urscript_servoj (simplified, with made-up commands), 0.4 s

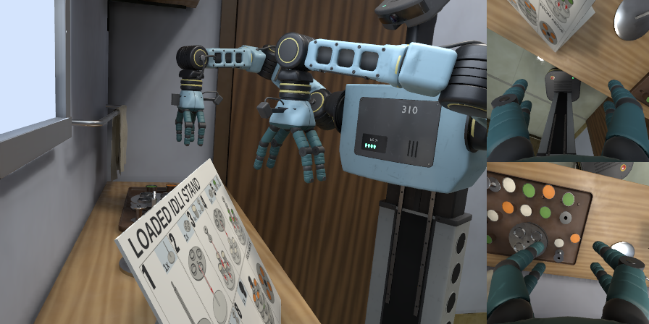R joints 22 121 -23 108 -61 84 113, 351 -480 249, 0 1 -100, 33 94 1, 70, tips 19 -42 131, 19 44 132, -19 44 132, -19 -44 132. L joints 104 6 -85 87 -76 97 -8, 407 -59 246, 0 0 -100, 0 -100 0, 112, tips 19 66 131, 19 -66 131, -19 -66 131, -19 66 131. Torso joints 667. Base. Camera 1002 455 386, -67 -72 -17, -74 67 7
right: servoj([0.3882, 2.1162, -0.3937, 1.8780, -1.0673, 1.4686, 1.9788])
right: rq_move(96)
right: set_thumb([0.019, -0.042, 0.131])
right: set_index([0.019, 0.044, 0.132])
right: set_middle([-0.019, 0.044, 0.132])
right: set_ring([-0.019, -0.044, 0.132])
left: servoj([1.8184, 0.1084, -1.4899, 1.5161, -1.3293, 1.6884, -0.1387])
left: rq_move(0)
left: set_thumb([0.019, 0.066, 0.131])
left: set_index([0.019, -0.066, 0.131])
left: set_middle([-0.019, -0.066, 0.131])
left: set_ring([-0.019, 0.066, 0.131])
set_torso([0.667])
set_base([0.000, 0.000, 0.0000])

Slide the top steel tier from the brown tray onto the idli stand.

right: servoj([0.3376, 2.0545, -0.6192, 1.7251, -1.1405, 1.2832, 2.0913])
right: rq_move(161)
right: set_thumb([0.019, -0.030, 0.131])
right: set_index([0.019, 0.027, 0.131])
right: set_middle([-0.019, 0.027, 0.131])
right: set_ring([-0.019, -0.027, 0.131])
set_base([0.000, 0.000, 0.0002])
